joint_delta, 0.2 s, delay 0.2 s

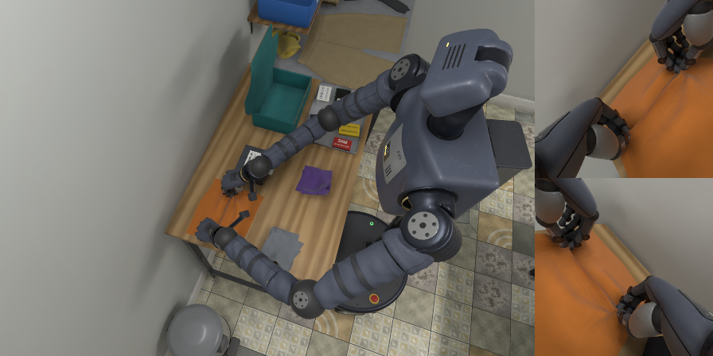R joints 33 11 -52 76 5 -64 49, 590 -39 15, 1 1 -100, 100 5 1, 0, tips 17 48 120, 22 59 125, 4 55 124, -12 52 122, -28 54 109. L joints 52 28 -75 65 59 -35 5, 635 126 15, 1 -1 -100, -83 55 -1, 0, tips 16 -48 121, 19 -59 125, 4 -51 123, -12 -51 122, -27 -53 110. Torso joints 808. Base. Camera 386 500 1217, 6 -46 -89, -99 -11 -1

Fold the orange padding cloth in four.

R505502503525503462497500t502519490i498481493m500493497r500500500l500500500 L511513503533480466530500t503481490i501520492m500504498r500500500l500500500 B500500500
